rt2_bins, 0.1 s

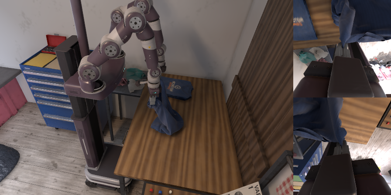R 369 -86 1136, 0 0 -100, 35 -94 0, 6. L 367 162 1136, 0 0 -100, -34 -94 0, 5. Base. Camera 476 -926 1865, -13 76 -64, 98 19 3

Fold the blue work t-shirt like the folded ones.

0 128 128 132 128 128 128 238 128 128 132 128 128 128 237 128 128 128
